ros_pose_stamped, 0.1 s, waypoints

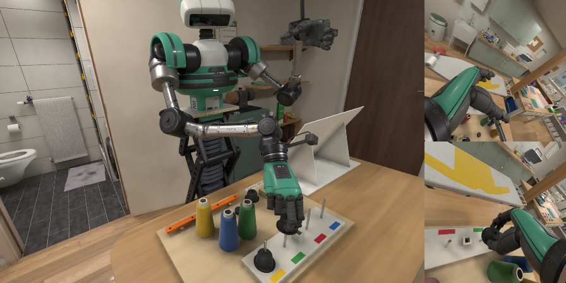R 618 -195 112, 7 -3 -100, 83 -55 8, 28, tips 15 24 124, 24 67 125, 7 68 125, -10 43 56, -22 42 51. L 468 25 531, 16 -94 -29, -98 -18 4, 96, tips 15 12 123, 21 -106 124, 4 -106 125, -13 -107 122, -28 -104 102. Base. Camera 842 -545 464, -78 51 -36, 56 83 -5
right_pose: {position: {x: 0.6177, y: -0.1952, z: 0.1121}, orientation: {x: 0.881, y: 0.471, z: 0.025, w: 0.032}}
right_gripper: {position: 0.0283}
right_thumb: {thumb_x: 0.0154, thumb_y: 0.0242, thumb_z: 0.1242}
right_index: {index_x: 0.0244, index_y: 0.0674, index_z: 0.1255}
right_middle: {middle_x: 0.0065, middle_y: 0.0677, middle_z: 0.1248}
right_ring: {ring_x: -0.0101, ring_y: 0.0433, ring_z: 0.0555}
right_little: {little_x: -0.0219, little_y: 0.0420, little_z: 0.0505}
left_pose: {position: {x: 0.4680, y: 0.0246, z: 0.5313}, orientation: {x: 0.625, y: -0.504, z: 0.448, w: 0.394}}
left_gripper: {position: 0.0960}
left_thumb: {thumb_x: 0.0151, thumb_y: 0.0120, thumb_z: 0.1231}
left_index: {index_x: 0.0211, index_y: -0.1056, index_z: 0.1242}
left_middle: {middle_x: 0.0040, middle_y: -0.1062, middle_z: 0.1253}
left_ring: {ring_x: -0.0126, ring_y: -0.1069, ring_z: 0.1215}
left_little: {little_x: -0.0281, little_y: -0.1044, little_z: 0.1022}
base: {forward: 0.0000, left: 0.0000, turn_left: 0.000}

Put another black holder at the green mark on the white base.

right_pose: {position: {x: 0.6179, y: -0.1952, z: 0.1087}, orientation: {x: 0.882, y: 0.470, z: 0.024, w: 0.039}}
right_gripper: {position: 0.0140}
right_thumb: {thumb_x: 0.0159, thumb_y: 0.0365, thumb_z: 0.1216}
right_index: {index_x: 0.0232, index_y: 0.0598, index_z: 0.1237}
right_middle: {middle_x: 0.0064, middle_y: 0.0626, middle_z: 0.1230}
right_ring: {ring_x: -0.0104, ring_y: 0.0427, ring_z: 0.0558}
right_little: {little_x: -0.0215, little_y: 0.0419, little_z: 0.0505}
left_pose: {position: {x: 0.4677, y: 0.0244, z: 0.5315}, orientation: {x: 0.625, y: -0.503, z: 0.448, w: 0.394}}
base: {forward: 0.0002, left: -0.0001, turn_left: 0.000}
